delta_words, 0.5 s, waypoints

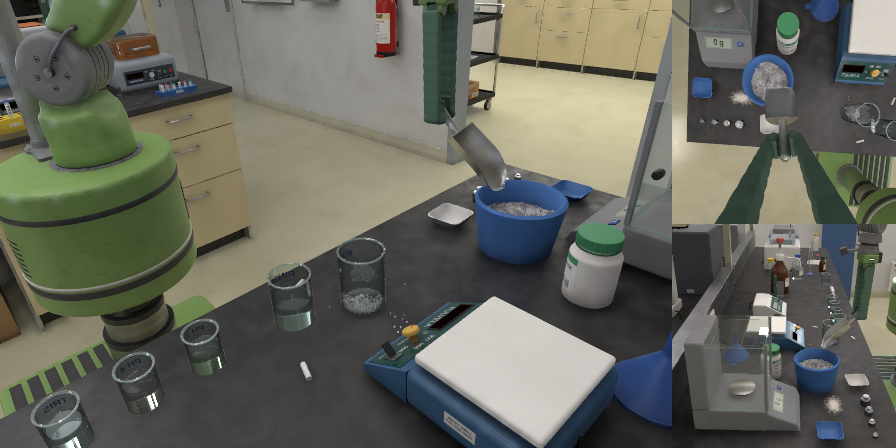R 180 276 905, 3 100 -2, -61 0 -79, 18. Camera 547, -3 49 87, 100 7 0

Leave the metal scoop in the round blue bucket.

R right 44 down 53 near 12 tipnear 1 ccw 6 tipright 1 close 18
